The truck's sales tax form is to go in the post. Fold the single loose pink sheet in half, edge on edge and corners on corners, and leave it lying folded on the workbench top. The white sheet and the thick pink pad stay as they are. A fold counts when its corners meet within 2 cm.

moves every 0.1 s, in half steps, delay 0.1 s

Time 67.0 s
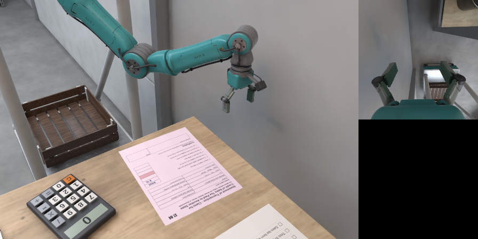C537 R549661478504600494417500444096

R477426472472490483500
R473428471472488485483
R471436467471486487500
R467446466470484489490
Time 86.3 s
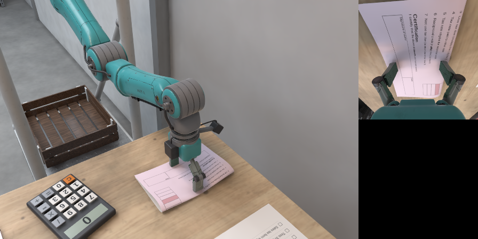C537 R504658395502600497555497416095

R499472502492500494500
R513462490488500493500
R541464472488500493500
R559470460488500493504
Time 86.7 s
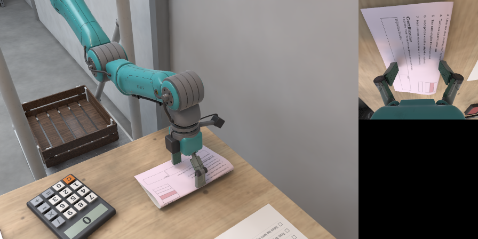C537 R507653393506599491554489417092

R563470456488500493500
R548476466493524490500
R522484485501566487500
R505494498507592484500
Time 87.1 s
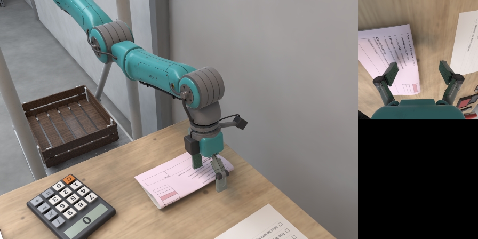C537 R518648385510598485541482410096

R499498502510598482500
R497498501510600482500
R497496501509600484500
R498496504509600484500
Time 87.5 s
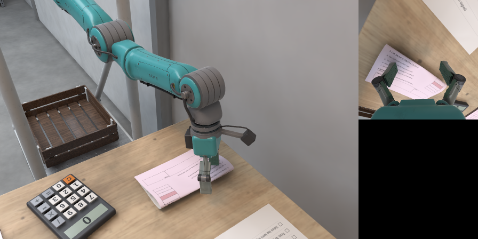C537 R518648384510598484457490410096

R498496504510600482500
R497510501508576486500
R497528501504536495500
R499538502
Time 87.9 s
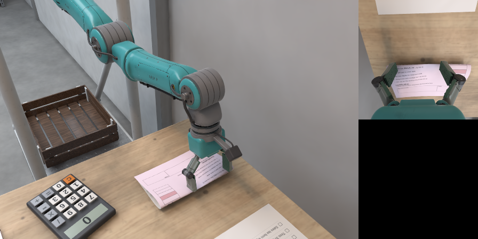C537 R518650384510598484417500445096

R498536504
R497528503
R497520501
R497508501
